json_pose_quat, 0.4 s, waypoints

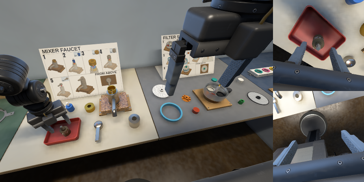R 268 -169 392, 0 0 -100, 0 -100 0, 110. L 437 266 76, 0 0 -100, 45 -89 0, 59. Base. Camera 130 -16 541, 69 -14 -71, -20 -98 0
{"right": {"position": [0.268, -0.169, 0.392], "rotation": [0.001, -1.000, 0.000, 0.000], "gripper": 0.110}, "left": {"position": [0.437, 0.266, 0.076], "rotation": [0.001, 0.973, 0.230, 0.000], "gripper": 0.059}, "base": [0.000, 0.000, 0.000]}

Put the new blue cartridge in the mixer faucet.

{"left": {"position": [0.502, 0.267, 0.108], "rotation": [0.001, 0.976, 0.216, 0.001]}}
